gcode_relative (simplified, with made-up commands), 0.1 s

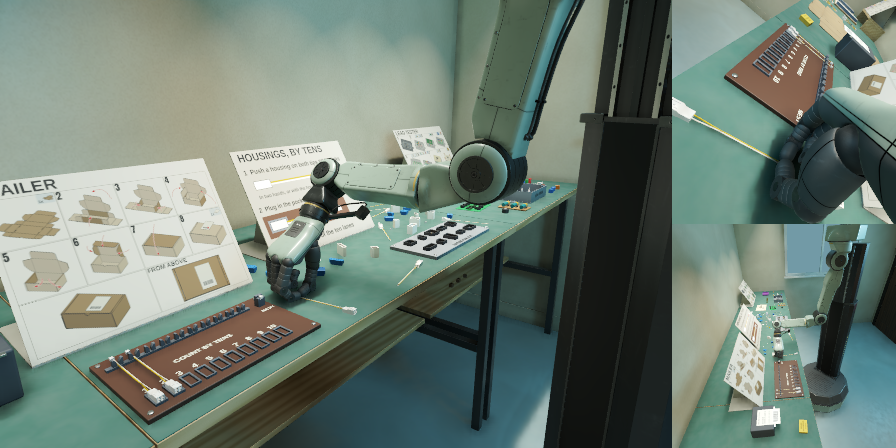R 447 -190 777, 1 1 -100, 73 69 2, 0, tips 22 48 129, 25 65 130, 8 53 90, -13 48 80. Base. Camera 427 632 1157, -7 -96 -26, -100 8 -2

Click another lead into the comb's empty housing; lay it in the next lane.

M100 (thumb) 0.0 3.6 -2.6
M100 (index) 0.0 -2.6 -1.7
M100 (middle) 0.0 0.0 -1.2
M100 (ring) 0.0 0.0 -1.1
